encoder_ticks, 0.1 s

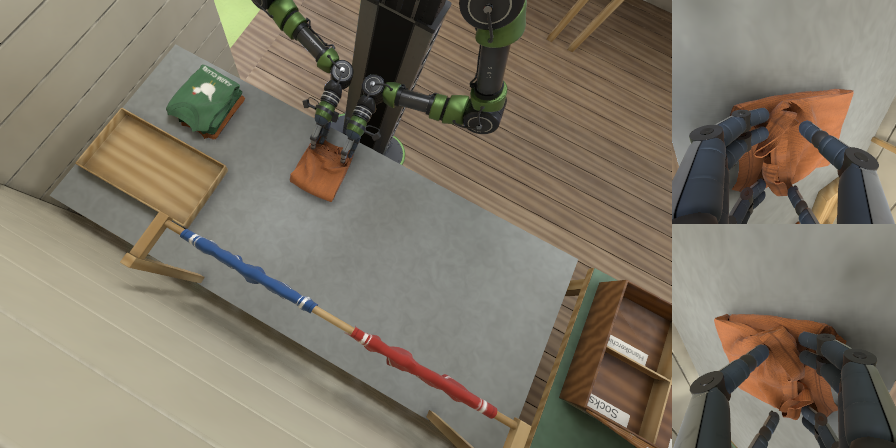R joints -77 -34 112 -76 -71 -82, 294 -66 47, 55 4 -84, -83 -6 -55, 33, tips 0 -25 145, 12 24 147, -12 24 147. L joints -83 -29 109 -74 -84 -81, 286 49 47, 55 3 -84, 83 6 55, 33, tips 0 25 145, 12 -24 146, -12 -24 146. Torso joints 716. Base. Camera 783 235 1157, -23 -8 -97, -50 86 5
1169,1659,3318,1178,1245,1110,33,0,-25,145,12,24,147,-12,24,147,1109,1723,3286,1204,1096,1123,33,0,25,145,12,-24,146,-12,-24,146,716,0,0,2048

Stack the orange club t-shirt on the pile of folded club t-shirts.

1169,1658,3319,1180,1244,1110,33,0,-26,145,12,24,147,-12,24,147,1108,1723,3286,1205,1096,1123,32,0,26,146,12,-23,146,-12,-24,146,716,0,0,2048
